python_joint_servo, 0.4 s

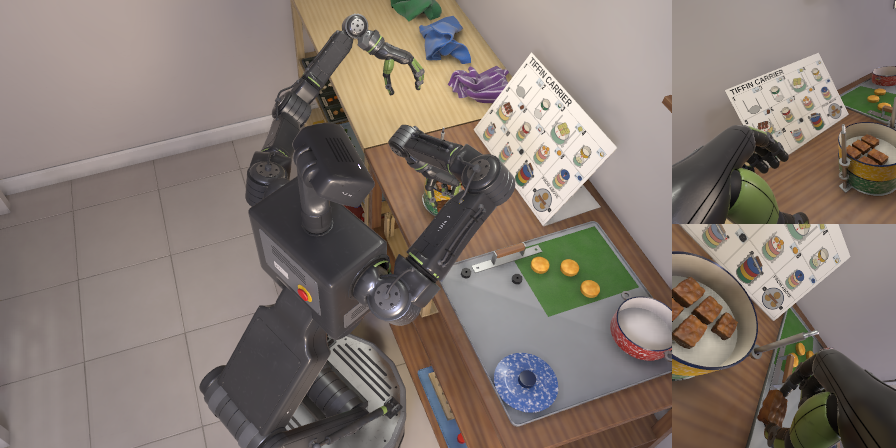R joints 119 1 -112 99 96 -103 117, 414 -40 979, -21 -29 -93, 81 -59 0, 20, tips 15 23 124, 15 71 125, 6 45 64, -10 42 58, -22 41 52. L joints 76 41 -33 58 97 -90 -19, 587 280 1069, -14 -44 -89, -77 62 -18, 60, tips 15 -9 125, 21 -85 125, 4 -84 125, -12 -85 122, -27 -87 109. Torso joints 368. Base. Camera -470 -662 2286, 38 47 -80, 74 -67 -4
right.servo_j([2.078, 0.020, -1.960, 1.720, 1.676, -1.790, 2.036])
right.gripper.move(0.020)
right.move_thumb(0.015, 0.023, 0.124)
right.move_index(0.015, 0.071, 0.125)
right.move_middle(0.006, 0.045, 0.064)
right.move_ring(-0.010, 0.042, 0.058)
right.move_little(-0.022, 0.041, 0.052)
left.servo_j([1.319, 0.723, -0.584, 1.009, 1.696, -1.573, -0.338])
left.gripper.move(0.060)
left.move_thumb(0.015, -0.009, 0.125)
left.move_index(0.021, -0.085, 0.125)
left.move_middle(0.004, -0.084, 0.125)
left.move_ring(-0.012, -0.085, 0.122)
left.move_little(-0.027, -0.087, 0.109)
torso.move(0.368)
base.move(0.000, 0.000, 0.000)

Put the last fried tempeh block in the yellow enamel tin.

right.servo_j([1.904, -0.087, -1.834, 1.351, 1.419, -1.847, 1.699])
right.gripper.move(0.005)
right.move_thumb(0.016, 0.029, 0.123)
right.move_index(0.016, 0.065, 0.124)
right.move_ring(-0.011, 0.042, 0.057)
right.move_little(-0.021, 0.041, 0.052)
left.servo_j([1.320, 0.722, -0.584, 1.009, 1.696, -1.573, -0.337])
left.move_thumb(0.015, -0.009, 0.124)
left.move_middle(0.004, -0.085, 0.125)
left.move_ring(-0.012, -0.086, 0.122)
left.move_little(-0.027, -0.086, 0.109)
